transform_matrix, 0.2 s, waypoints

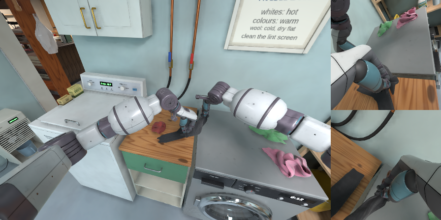R 861 -147 986, -1 1 -100, 100 -5 -1, 0, tips 21 48 153, 32 64 155, 5 61 154. L 684 -29 989, 0 0 -100, -46 89 0, 0, tips 20 -48 154, 25 -65 155, 5 -60 154. Base. Head 9 37. Camera 161 13 1521, 79 12 -61, 15 -99 0
right matrix: 0.050 0.999 -0.009 0.861 0.999 -0.050 0.006 -0.147 0.005 -0.009 -1.000 0.986; gripper: 0.000; thumb: 0.021 0.048 0.153; index: 0.032 0.064 0.155; middle: 0.005 0.061 0.154
left matrix: -0.889 -0.457 0.005 0.684 -0.457 0.889 -0.001 -0.029 -0.004 -0.003 -1.000 0.989; gripper: 0.000; thumb: 0.020 -0.048 0.154; index: 0.025 -0.065 0.155; middle: 0.005 -0.060 0.154
base: 0.000 0.000 0.000
head: 0.151 0.650

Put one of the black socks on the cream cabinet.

right matrix: 0.050 0.999 -0.009 0.859 0.999 -0.050 0.005 -0.124 0.005 -0.009 -1.000 0.981; thumb: 0.025 0.077 0.142; index: 0.029 0.045 0.147; middle: 0.007 0.054 0.150
left matrix: -0.889 -0.457 0.002 0.682 -0.457 0.889 0.001 -0.006 -0.002 0.000 -1.000 0.984; thumb: 0.025 -0.078 0.141; index: 0.029 -0.044 0.147; middle: 0.007 -0.052 0.149
